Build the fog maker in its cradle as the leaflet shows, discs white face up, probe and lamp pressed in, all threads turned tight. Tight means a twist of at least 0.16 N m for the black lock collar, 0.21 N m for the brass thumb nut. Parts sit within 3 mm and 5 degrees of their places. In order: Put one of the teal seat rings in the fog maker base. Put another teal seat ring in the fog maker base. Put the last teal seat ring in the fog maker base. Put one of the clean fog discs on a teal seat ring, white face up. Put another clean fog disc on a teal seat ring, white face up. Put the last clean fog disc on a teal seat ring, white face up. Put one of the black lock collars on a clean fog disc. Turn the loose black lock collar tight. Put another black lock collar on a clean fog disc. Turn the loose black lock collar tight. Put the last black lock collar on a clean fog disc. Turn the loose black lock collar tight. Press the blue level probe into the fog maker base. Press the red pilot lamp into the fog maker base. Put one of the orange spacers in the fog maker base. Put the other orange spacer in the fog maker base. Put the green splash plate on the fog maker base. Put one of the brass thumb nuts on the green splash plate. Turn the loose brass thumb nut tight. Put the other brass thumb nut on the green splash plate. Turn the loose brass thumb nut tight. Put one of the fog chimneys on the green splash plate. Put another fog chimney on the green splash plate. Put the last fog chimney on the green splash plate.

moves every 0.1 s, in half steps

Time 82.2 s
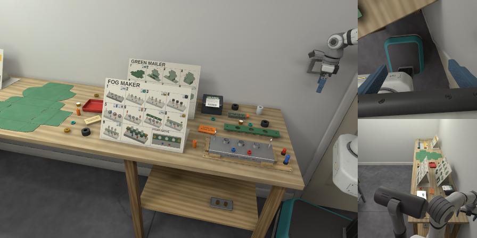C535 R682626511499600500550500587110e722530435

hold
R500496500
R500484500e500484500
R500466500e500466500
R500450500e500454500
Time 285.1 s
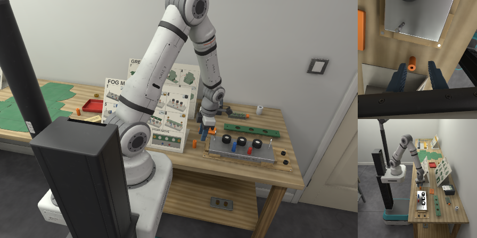C535 R529664454488599501507501400038e506523423

R451522518497528503500
R470518511499514502500
R487510506501506502500
hold
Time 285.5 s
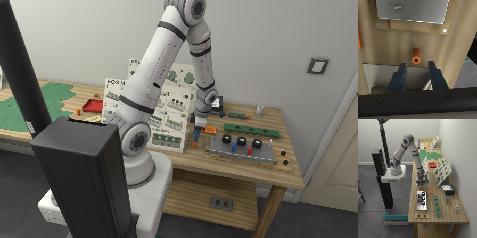C535 R523667456487599501497500400038e505524427

R500500500
hold
hold
R501510502
R501524502
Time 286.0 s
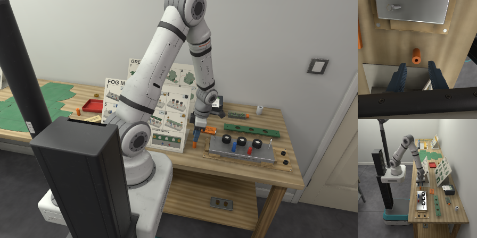C535 R523668456487599501496501400038e505525428

R501540502
R500546500
R498540501
R498528501
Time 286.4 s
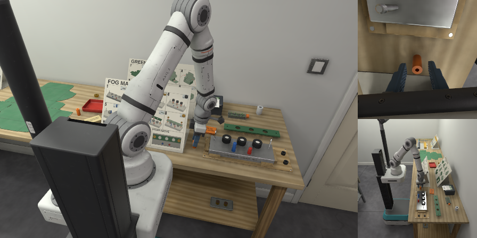C535 R523676456486599501497500400038e510530433

R500514500
hold
hold
hold
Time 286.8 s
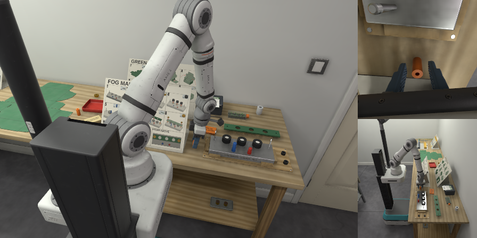C535 R523678456487599501497501400038e511532434

R500500500500500500462
hold
hold
hold
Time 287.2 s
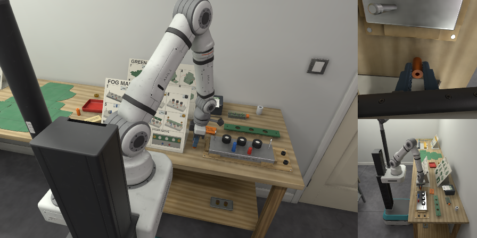C535 R524678456487599501497500400017e511532434

hold
hold
R500492500
R502480499500498500500
R513466501500488500500
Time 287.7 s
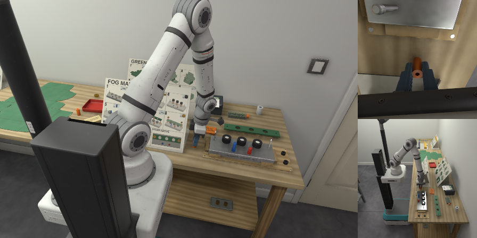C535 R524676456487599501497501400016e510531433

R531454499499470498500
R546446501501446498500
R551442504501422496500
R547440505501406496500
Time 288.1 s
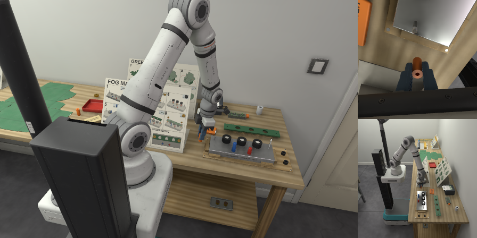C535 R531666457489599498531501405016e507526427

R541440507499398496500
R540444507498400499500
R544448508496406501500
R546458510496418501500
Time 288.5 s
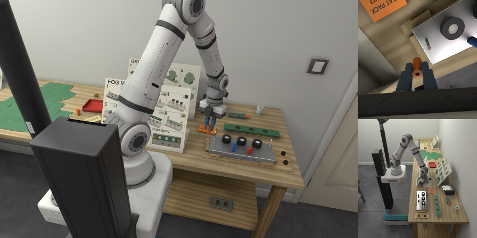C535 R540655458494599491584500446016e504522424

R546470510496436501500
R537488506496456501500
R524504504499476502500
R511510503500488500500
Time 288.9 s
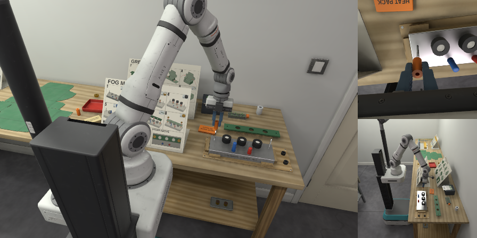C535 R547651460497599487598500478016e505523424

hold
hold
hold
hold
R500506500
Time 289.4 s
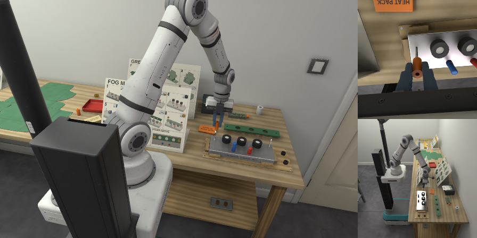C535 R548652460498599487598499480016e506524425

R499510498
R499514498
R498512501
R498510501
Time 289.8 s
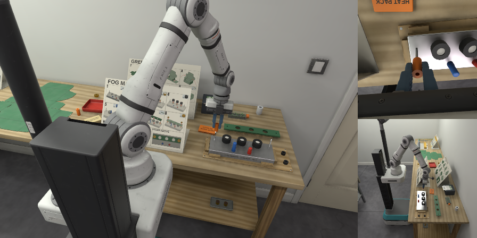C535 R548654460498599487598500480016e507525426

R500508500
hold
R500502500
hold
hold
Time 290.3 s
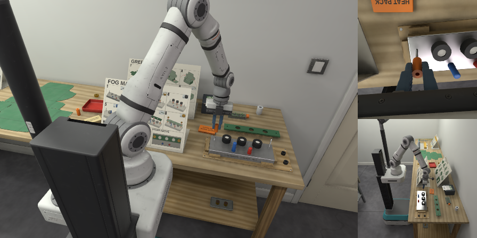C535 R547656460498599487598499480016e507525426

R500510500
R499520498
R499532498
R500538500
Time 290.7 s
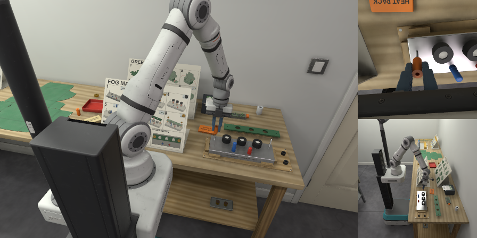C535 R547659460498599487598500480016e509527428

R500544500
R500542500
R500534500
R500522500
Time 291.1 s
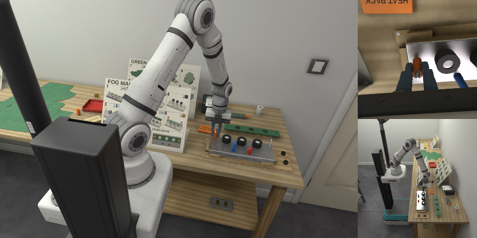C535 R547668460498599487598500479016e513532432

R500512500
R500504500500500500511
hold
hold
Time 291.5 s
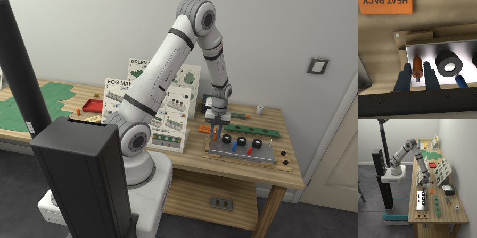C535 R547669460498599487598500479026e513533432

hold
R500496500
R500484500
R500468500
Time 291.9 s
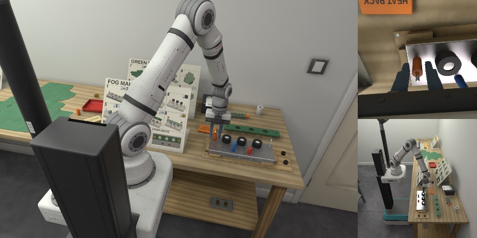C535 R548668460498599487598500479027e513532432

R499438498
R496412499500500500511
R480394502
R462394505
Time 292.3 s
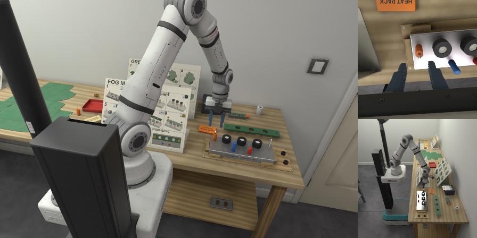C535 R545650460498599487598499480038e505523425

R445400510500498500500
R433408513
R421416516501498502500
R416422520
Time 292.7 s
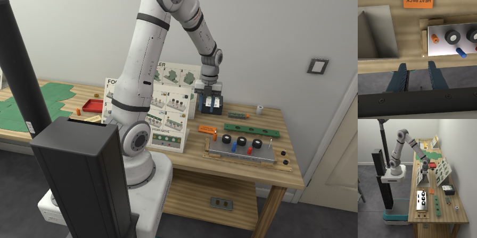C535 R531631463498599488598500481038e490514416

R411430523
R408434528502500501500
R406440535
R406444542
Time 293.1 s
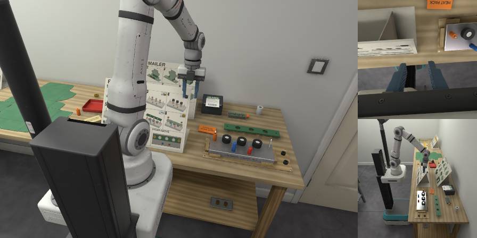C535 R512618469498599489598500481038e478509408

R406452548502500499500
R405458552
R404464557502500501500
R404470563502502501500
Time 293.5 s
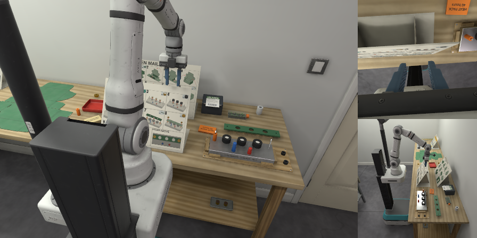C535 R496611477499599490598499481038e471508406

R402478566502502501500
R403486567
R403494567504500501500
R403500569
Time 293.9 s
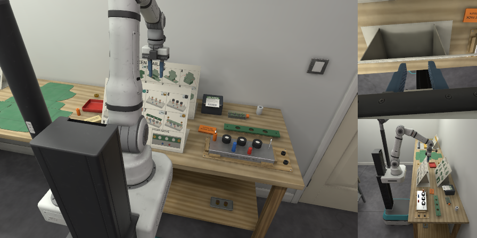C535 R476607490499600491598500481038e467509412

R401508568504500501500
R400516566504498501500
R401526560
R401532555502496501500
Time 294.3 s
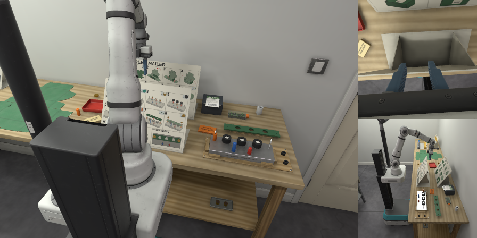C535 R454610504499600493598500482038e462512422

R400540552504496501500
R399544548504496501500
R400548541504496501500
R398552538
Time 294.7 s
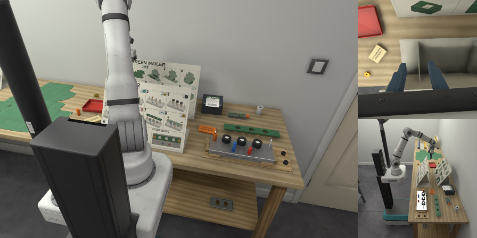C535 R436618512499600495599500484038e454518433

R399556531502496501500
R399556527
R400556522504498501500
R399556519
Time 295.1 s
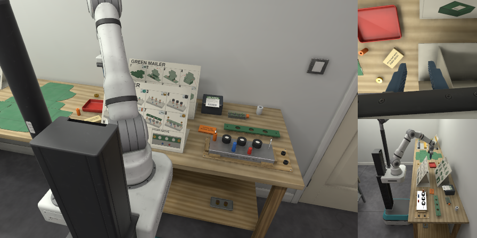C535 R414630518499600497599500486038e444526442

R396556515504500499500
R397556511502502499500
R396556507502502501500
R397554505502504501500
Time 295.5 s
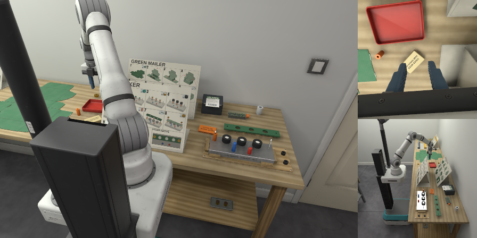C535 R395640520500600498599500485038e432535449

R399556502502504501500
R401560502502504501500
R402566499502506501500
R410568497502506499500
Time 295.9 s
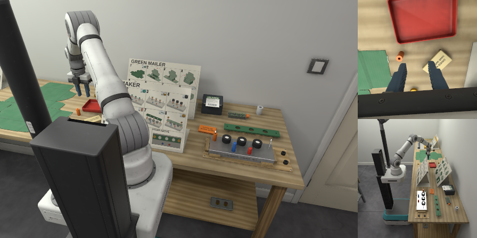C535 R375652520500600499598500482038e420547453

R426570496502504499500
R448566498502502501500
R471550500502502501500
R487534499
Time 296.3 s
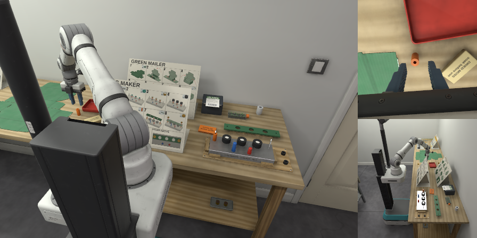C535 R364665519500600500598500480038e411558456

R496516499
hold
hold
hold
hold
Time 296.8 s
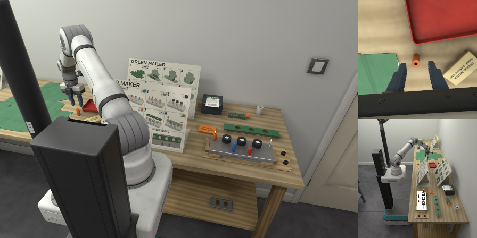C535 R363667519500600501598500480038e411559456

R497512497
R494526495
R494538495
R495540497
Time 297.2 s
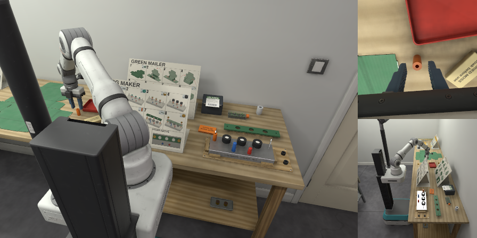C535 R362671519500600501598500480038e410562457

R499538498
R499530498
R500516500
hold
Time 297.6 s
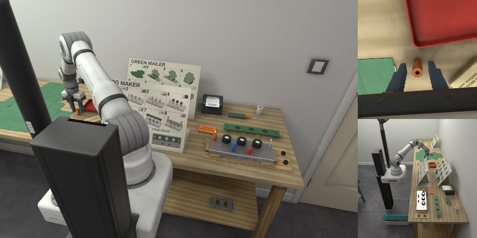C535 R362678518500600501598500480038e408565458

hold
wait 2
R500500500500500500462
hold
hold
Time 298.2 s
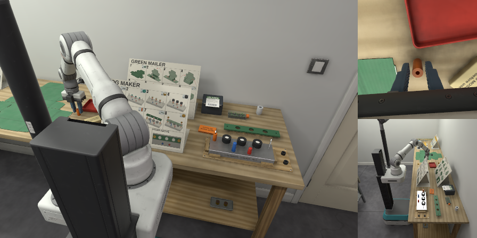C535 R362678519500600501598500480028e408565458

hold
hold
hold
R502496499
R502484499
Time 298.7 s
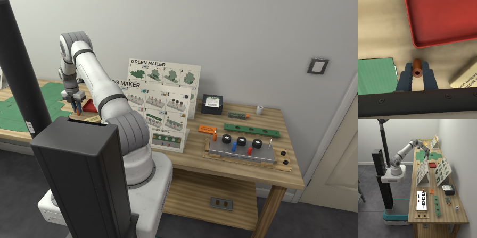C535 R362678519500600501598500480017e408565458

R506466500
R525442501500498500500
R549426505498496501500
R573420506498494501500
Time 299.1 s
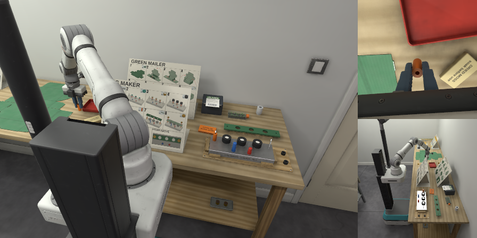C535 R367667519500600501598501481017e413557456

R590426508498494501500
R597434505500494500500
R604440506499494498500
R607448503499494498500
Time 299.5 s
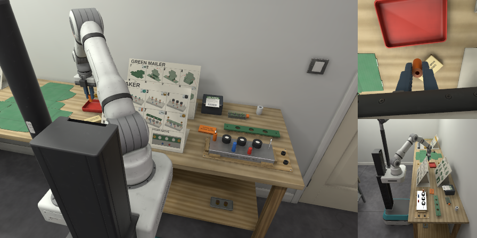C535 R386654520499600500599501485017e425543453

R611452501498494499500
R612456499
R614460498
R615466494499498498500
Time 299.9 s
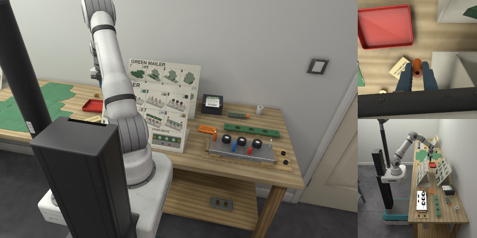C535 R405646521499600500599501488017e438534450

R616470492
R615474488499500498500
R616478485500504500500
R616482483
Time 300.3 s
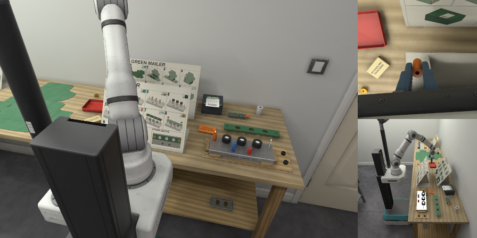C535 R431640518499600500599500488017e450527445

R617486481500506500500
R616490477498506499500
R616492475498508499500
R615494473499508498500
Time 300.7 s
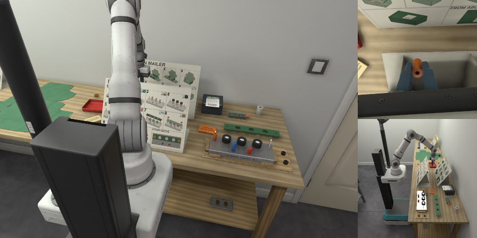C535 R455638514499600499599501484017e460523441

R616496471499508498500
R616498469499508498500
R616500469499508498500
R614502469500508500500
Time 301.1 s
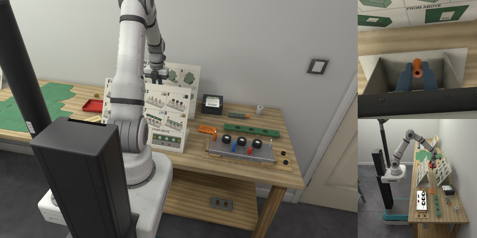C535 R478637508500600499598500478017e470520437

R615504467500506500500
R615504467499506498500
R615502467499506498500
R613504465499506498500
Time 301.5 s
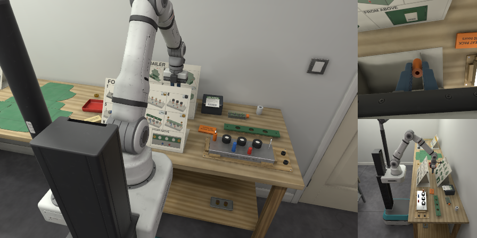C535 R499638503500600499597500474017e480520434

R613504465499506498500
R612504464
R614504461500504500500
R613506459
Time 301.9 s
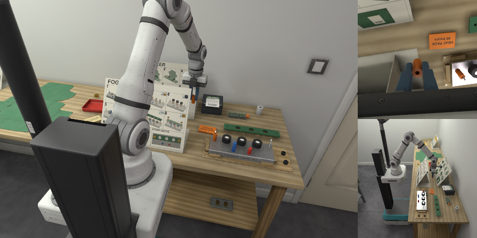C535 R524639495500600499596500471017e490521432

R613506457
R610508456
R607508453
R607508451
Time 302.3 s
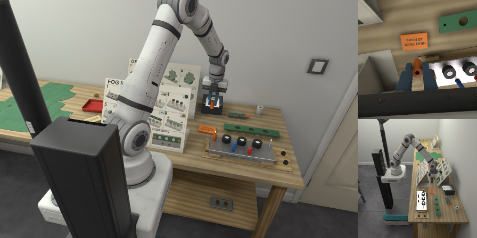C535 R547640486499600499595500470017e501524430

R606508449
R605510445501498498500
R604512441501496498500
R603512439499496498500
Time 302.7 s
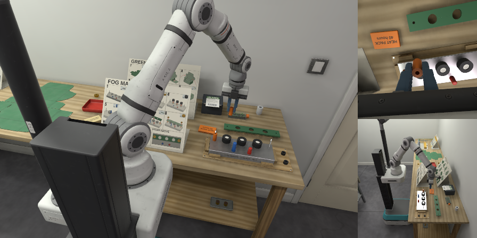C535 R568642475500600500596500471017e512528426

R601514438500496500500
R598516436500494500500
R598516434
R597518433499494498500
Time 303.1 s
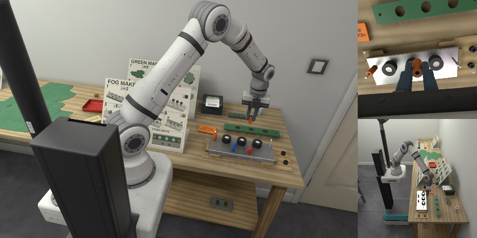C535 R586645464500600500597500475017e524534421

R593520434499494498500
R584522438502494499500
R570522447502496499500
R546522464
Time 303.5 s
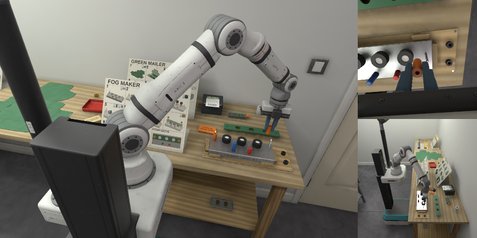C535 R606650450500600501598500478017e534542416

R526518480499498498500
R510510493
hold
hold
